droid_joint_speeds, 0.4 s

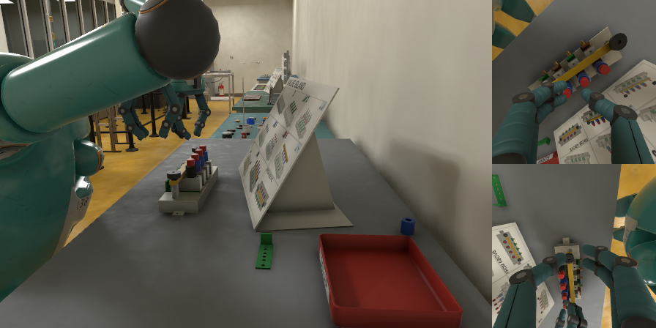R joints 122 64 -50 133 123 -102 -59, 302 -113 187, 0 1 -100, -95 30 0, 23, tips 0 -21 145, 12 20 147, -12 20 147. L joints 137 57 -82 117 116 -86 -58, 385 52 151, 0 0 -100, 83 55 0, 21, tips 0 19 145, 12 -18 147, -12 -18 147. Torso joints 389. Base. Camera 321 -855 317, 21 94 -27, 98 -22 -2

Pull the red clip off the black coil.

[0.00, 0.00, 0.00, 0.00, 0.00, 0.00, 0.00, 0.81, 0.000, 0.000, 0.000, 0.000, 0.000, 0.000, 0.000, 0.000, 0.000, -0.13, -0.54, 0.17, -0.27, -0.17, -0.06, -1.44, 0.84, 0.000, 0.000, 0.000, 0.000, 0.000, 0.000, 0.000, 0.000, 0.000, 0.000, 0.000, 0.000, 0.000]
